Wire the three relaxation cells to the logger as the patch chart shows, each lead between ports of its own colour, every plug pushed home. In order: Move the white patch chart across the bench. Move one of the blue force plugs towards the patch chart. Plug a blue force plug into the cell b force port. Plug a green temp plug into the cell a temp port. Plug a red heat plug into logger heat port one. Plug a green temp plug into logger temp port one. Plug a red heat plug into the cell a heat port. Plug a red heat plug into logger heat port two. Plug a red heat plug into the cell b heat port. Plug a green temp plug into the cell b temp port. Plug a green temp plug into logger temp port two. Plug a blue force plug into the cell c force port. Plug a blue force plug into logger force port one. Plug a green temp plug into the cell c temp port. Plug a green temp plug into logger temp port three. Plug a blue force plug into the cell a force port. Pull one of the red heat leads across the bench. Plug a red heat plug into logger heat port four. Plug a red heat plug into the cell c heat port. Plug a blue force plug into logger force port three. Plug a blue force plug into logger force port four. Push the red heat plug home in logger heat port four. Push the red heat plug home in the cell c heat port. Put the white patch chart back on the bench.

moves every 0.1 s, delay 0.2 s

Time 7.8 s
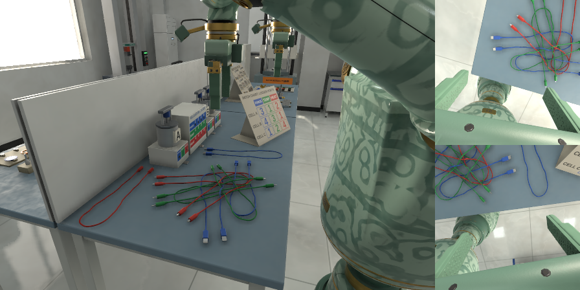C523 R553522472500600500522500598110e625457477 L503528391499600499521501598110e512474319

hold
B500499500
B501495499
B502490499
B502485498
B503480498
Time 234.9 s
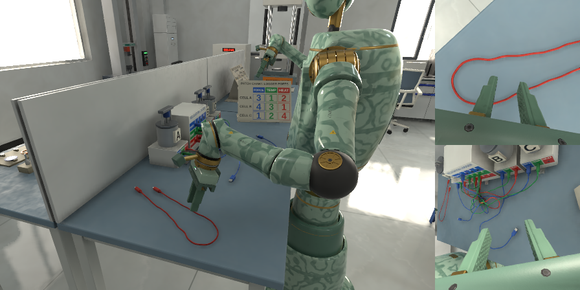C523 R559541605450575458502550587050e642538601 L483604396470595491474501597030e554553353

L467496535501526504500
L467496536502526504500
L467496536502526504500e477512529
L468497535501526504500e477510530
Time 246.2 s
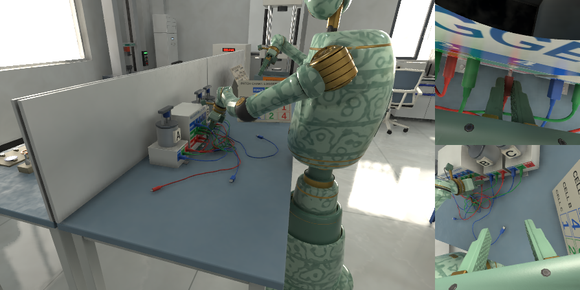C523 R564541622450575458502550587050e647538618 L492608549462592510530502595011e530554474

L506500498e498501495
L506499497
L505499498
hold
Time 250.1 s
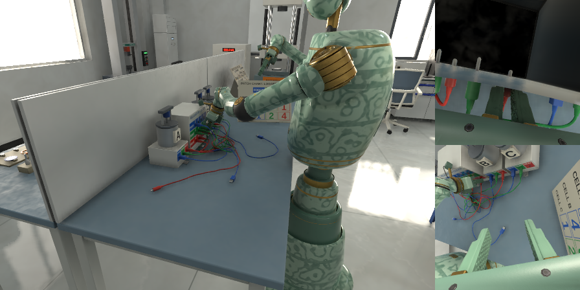C523 R564541622450575458502550587050e647538618 L489608549463592512532501595011e529554472

L501500499
L501499499
L502496499
L504492499
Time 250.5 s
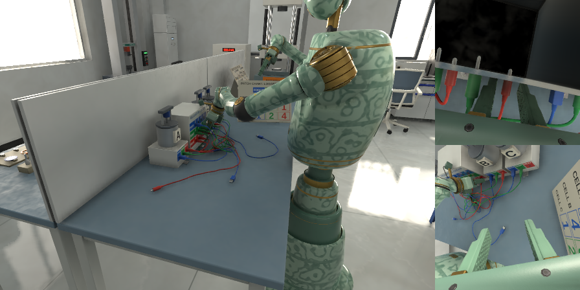C523 R564541622450575458502550587050e647538618 L489608549463592512532501595030e529554472

L507486497
L509479493
L510472487
L509468481e490500484
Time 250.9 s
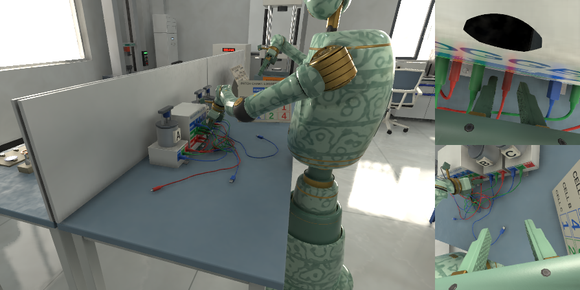C523 R564541622450575458502550587050e647538618 L491604548463592512532501595030e528554471

L507466473499500500500
L505464467
L503463464
L502463462
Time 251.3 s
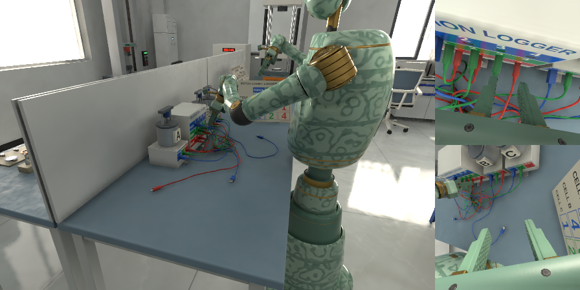C523 R564541622450575458502550587050e647538618 L495591541462592513532500595030e524555463

L502465461e482487472
L501469462499498500500e475473467
L496480461499493500500e476470464
L491493459499488499500e482473463
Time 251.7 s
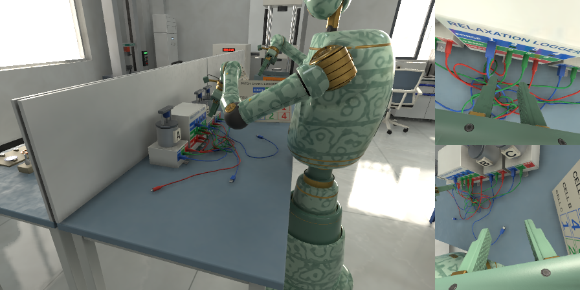C523 R564541622450575458502550587050e647538618 L496575525462592513532500595030e518553451

L487508458499483499500
L483518456500480499500
L480524456500478500500
L479526456500477500500e506509471
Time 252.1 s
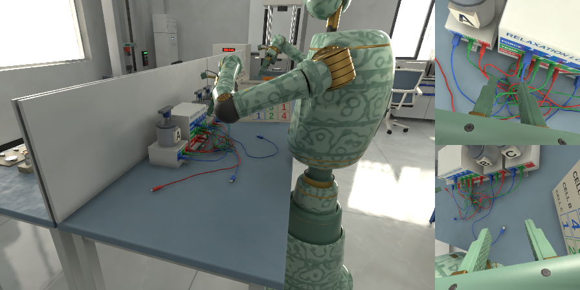C523 R564541622450575458502550587050e647538618 L493572508460592506516501599030e511543435

L480526456500476500500e508510473
L481526456499476501500
L481526457499477501500
L480526457500478501500
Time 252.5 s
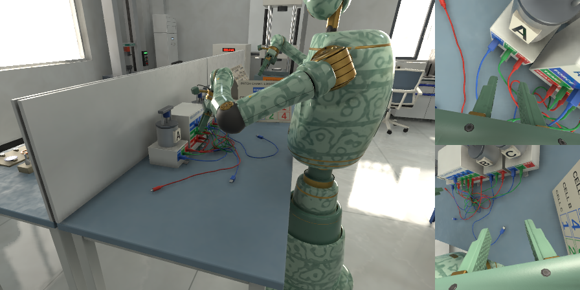C523 R564541622450575458502550587050e647538618 L484583489461592493482500598030e514547422

L479525457500478501500
L479523457500479501500e510510484
L476518459500484500500e510509486
L472513461500489500500
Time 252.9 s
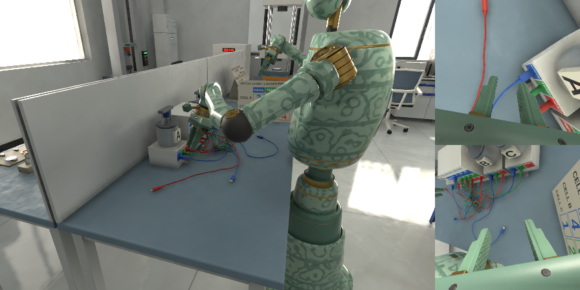C523 R564541622450575458502550587050e647538618 L475594470464591479450500587030e517550412

L467507461500494501500
L465504463500498501500
L465503466
L468504470
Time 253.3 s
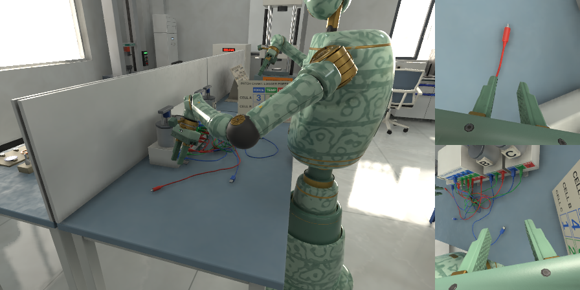C523 R564541622450575458502550587050e647538618 L463601452469591473435500576030e520551406

L476506477
L483509485
L491509493
L497507498
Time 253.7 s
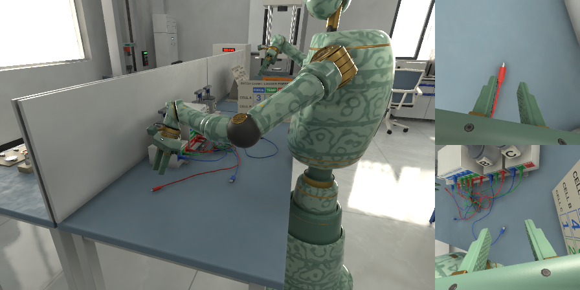C523 R564541622450575458502550587050e647538618 L450603439469591472435501576030e520549404

hold
hold
hold
hold
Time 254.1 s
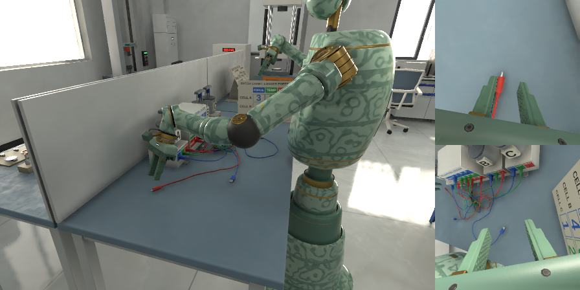C523 R564541622450575458502550587050e647538618 L448607436468591472435500576030e520550405

hold
L501503499500499500495
L503507498
L504512498500499500500
L504515497
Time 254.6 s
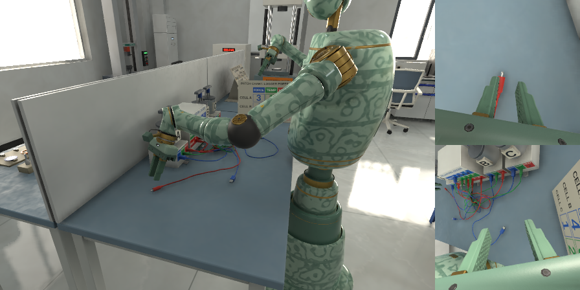C523 R564541622450575458502550587050e647538618 L448607436468591472434500576025e520550405

L504516497500499500500
L503515498
L501512499
L500509500
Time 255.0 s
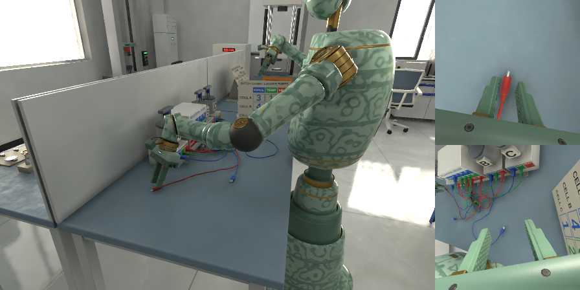C523 R564541622450575458502550587050e647538618 L450614435469591472434500575025e522553405

L500506501
L501503500
hold
hold
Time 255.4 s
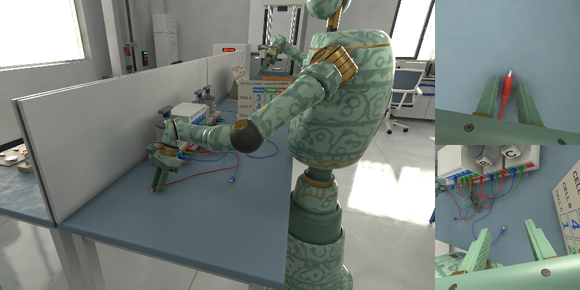C523 R564541622450575458502550587050e647538618 L450618435469591472433500575025e522554406

L500501500500500500475
hold
hold
hold
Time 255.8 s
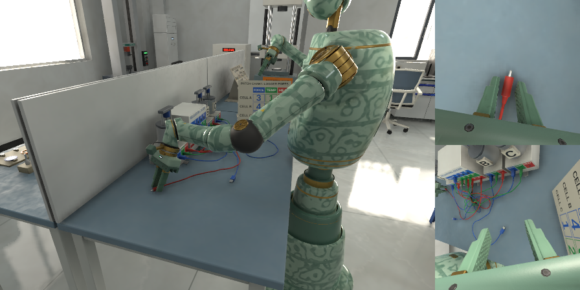C523 R564541622450575458502550587050e647538618 L450618435469591471433501575012e522554406

hold
hold
L500497499
L500492499
L501484500
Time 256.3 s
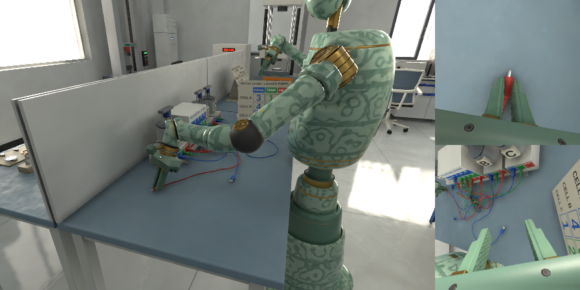C523 R564541622450575458502550587050e647538618 L450618435469591472434500575011e522554406

L504478503500501500500e498490492
L511475508500503500500
L519475514500506500500
L528480521500509499500
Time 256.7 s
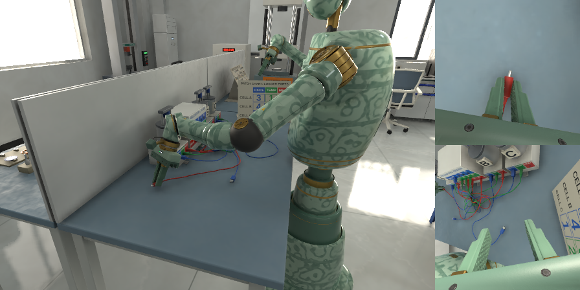C523 R564541622450575458502550587050e647538618 L450612436468591472434500575011e522552404

L535484527500511499500
L539485530499512500500
L540486533499513499500
L536486536500513499500
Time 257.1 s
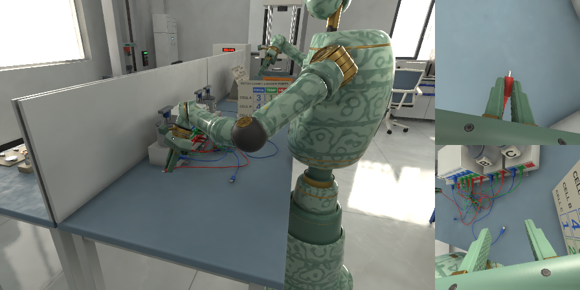C523 R564541622450575458502550587050e647538618 L461602445465591477444499583011e523550399

L530486540500513499500
L525485544500513499500
L521484547500513500500
L519484549500513500500
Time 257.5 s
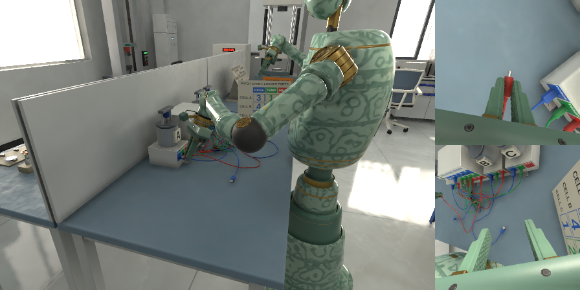C523 R564541622450575458502550587050e647538618 L476596460461591484461500592011e523551401

L518483550500513500500
L517483549500513500500
L517483549500514500500
L518483548500514500500
